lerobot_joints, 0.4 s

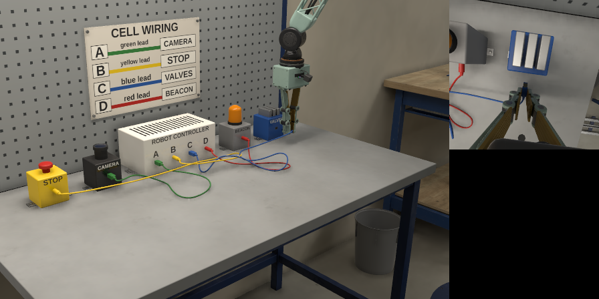R joints 62 55 97 0 29 28, 419 -721 64, 0 1 -100, -100 -1 0, 14. Torso joints 280. Base. Camera 1945 652 711, -62 -71 -34, -75 66 0
{"j1.pos": 61.7, "j2.pos": 55.0, "j3.pos": 96.6, "j4.pos": 0.3, "j5.pos": 28.7, "j6.pos": 27.7, "grip.pos": 8, "t1.pos": 280.5, "forward.pos": 0.0, "left.pos": 0.0, "turn_left.pos": 0.0}

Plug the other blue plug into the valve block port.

{"j1.pos": 61.8, "j2.pos": 55.3, "j3.pos": 96.4, "j4.pos": 0.4, "j5.pos": 28.5, "j6.pos": 28.0, "grip.pos": 0, "t1.pos": 280.5, "forward.pos": -0.1, "left.pos": 0.0, "turn_left.pos": 0.0}
